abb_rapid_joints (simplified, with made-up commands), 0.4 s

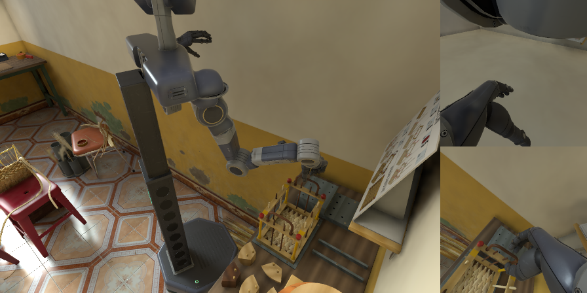R joints 10 24 42 103 22 -111 -67, 408 -371 263, 0 1 -100, 90 43 0, 28, tips 15 26 125, 23 68 125, 7 69 125, -10 40 66, -21 39 60. L joints 91 33 6 135 118 -94 -41, 279 317 601, 89 -2 -45, -35 58 -73, 96, tips 15 12 123, 21 -106 124, 4 -106 125, -13 -107 122, -28 -104 102. Torso joints 764. Base. Camera -178 -881 980, 31 72 -62, 90 -43 -5
T_ROB_R: MoveAbsJ [10.2,24.1,42.4,103.0,21.6,-111.0,-67.1], v10, fine, tool0;
T_ROB_R: g_MoveTo 27.7;
T_ROB_R: Set_thumb [14.6,25.5,124.6];
T_ROB_R: Set_index [23.5,67.8,125.3];
T_ROB_R: Set_middle [6.6,68.8,125.4];
T_ROB_R: Set_ring [-9.8,40.3,65.8];
T_ROB_R: Set_little [-21.4,39.2,59.6];
T_ROB_L: MoveAbsJ [91.3,33.0,5.9,134.7,117.7,-93.8,-40.7], v10, fine, tool0;
T_ROB_L: g_MoveTo 96.0;
T_ROB_L: Set_thumb [15.0,12.0,123.1];
T_ROB_L: Set_index [21.1,-105.7,124.2];
T_ROB_L: Set_middle [4.0,-106.2,125.3];
T_ROB_L: Set_ring [-12.5,-106.9,121.5];
T_ROB_L: Set_little [-28.1,-104.4,102.2];
Set_torso [763.6];
Set_base [0.0,0.0,0.0];

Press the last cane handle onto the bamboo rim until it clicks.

T_ROB_R: MoveAbsJ [10.1,23.8,42.4,103.0,21.7,-110.7,-67.1], v10, fine, tool0;
T_ROB_R: g_MoveTo 27.4;
T_ROB_R: Set_thumb [14.8,25.2,124.8];
T_ROB_R: Set_index [23.4,67.9,125.3];
T_ROB_R: Set_middle [6.4,67.8,125.7];
T_ROB_R: Set_ring [-9.8,40.5,65.6];
T_ROB_R: Set_little [-21.3,39.3,59.1];
T_ROB_L: MoveAbsJ [91.3,32.9,5.9,134.7,117.7,-93.8,-40.7], v10, fine, tool0;
Set_base [0.1,-0.2,0.0];
